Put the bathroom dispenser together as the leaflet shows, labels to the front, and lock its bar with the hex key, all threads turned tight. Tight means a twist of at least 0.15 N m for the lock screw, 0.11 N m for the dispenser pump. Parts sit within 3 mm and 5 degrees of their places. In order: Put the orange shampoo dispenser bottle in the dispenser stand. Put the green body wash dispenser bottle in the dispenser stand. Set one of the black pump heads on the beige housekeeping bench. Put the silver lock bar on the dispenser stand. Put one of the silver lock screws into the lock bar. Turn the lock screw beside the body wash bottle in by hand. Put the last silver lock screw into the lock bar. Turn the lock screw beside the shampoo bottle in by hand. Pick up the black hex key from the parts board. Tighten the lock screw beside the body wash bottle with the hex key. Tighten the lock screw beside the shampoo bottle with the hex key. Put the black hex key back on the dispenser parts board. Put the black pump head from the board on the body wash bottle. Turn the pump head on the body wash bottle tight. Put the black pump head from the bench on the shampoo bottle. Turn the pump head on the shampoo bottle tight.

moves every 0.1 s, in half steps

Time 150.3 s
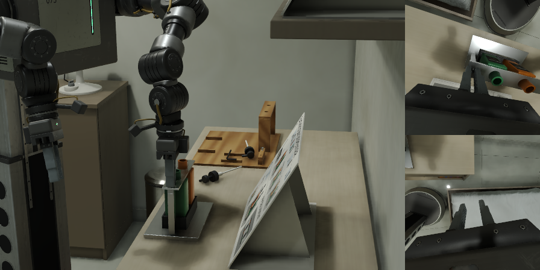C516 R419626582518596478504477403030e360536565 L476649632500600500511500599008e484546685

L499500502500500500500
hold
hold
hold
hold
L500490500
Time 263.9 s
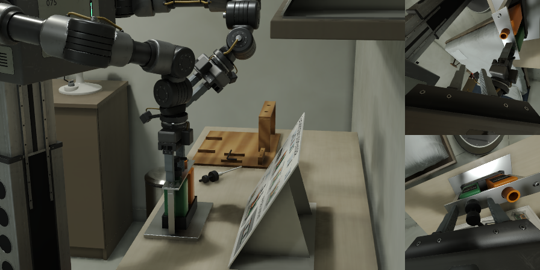C516 R478648646500600500529500596067e435557609 L481606676426565482547530417033e526545752

R500500500500482500500
R500500500500460500500e503484503
R500500500500430500500
R500500500500404500500
R497500501500392500500
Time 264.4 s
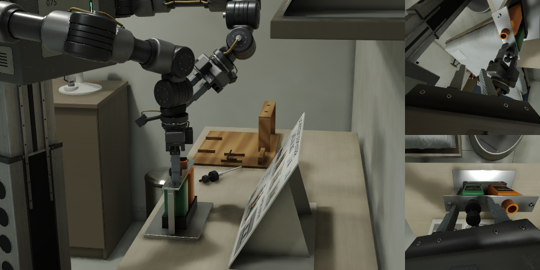C516 R478648646500600500483500599067e436554610 L481606676426565482547530417033e526545752

R498500499500390500500e507470509
R498500499500388500500
R500500500500388500500
R499500502500388500500
R500500500500388500500e508468513
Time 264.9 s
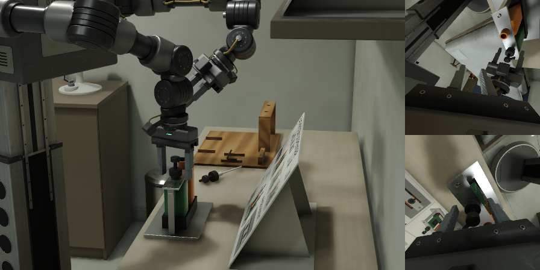C516 R478648646500600500409500541067e438547612 L481606676426565482547530417033e526545752

R500500500500390500500
R500500500501388498500
R500498500501388498500
R498498499500390500500
R500498500500388500500e502490505
